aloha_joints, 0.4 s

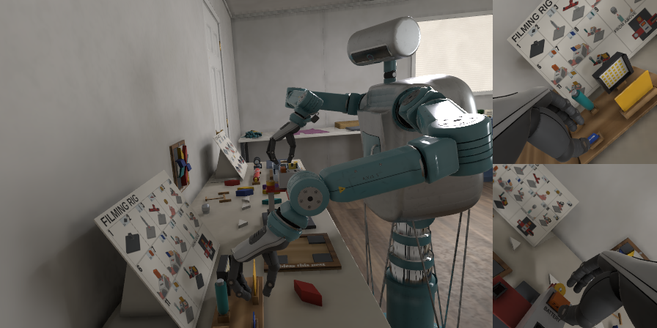R joints 109 20 -93 122 61 -90 98, 438 -12 236, 2 1 -100, 100 8 2, 31, tips 15 24 124, 24 69 126, 7 70 125. L joints 54 80 -57 79 86 -41 -1, 511 560 93, -1 -1 -100, -100 -3 1, 22, tips 15 -29 124, 24 -65 126, 6 -65 125. Torso joints 292. Base. Camera 453 1119 454, 10 -98 -19, -99 -8 -8
[0.945, 1.390, -1.003, 1.376, 1.499, -0.723, -0.013, 0.22, 0.015, -0.029, 0.124, 0.024, -0.065, 0.126, 0.006, -0.065, 0.125, 1.903, 0.341, -1.620, 2.122, 1.070, -1.578, 1.719, 0.32, 0.015, 0.024, 0.124, 0.024, 0.069, 0.126, 0.007, 0.070, 0.125, 0.292, 0.000, 0.000, 0.000]

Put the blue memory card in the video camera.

[0.936, 1.330, -1.004, 1.286, 1.500, -0.697, -0.062, 0.23, 0.015, -0.028, 0.124, 0.024, -0.065, 0.125, 0.006, -0.065, 0.125, 1.902, 0.341, -1.620, 2.121, 1.071, -1.577, 1.718, 0.33, 0.014, 0.024, 0.124, 0.024, 0.069, 0.126, 0.007, 0.070, 0.125, 0.292, 0.000, 0.000, 0.000]
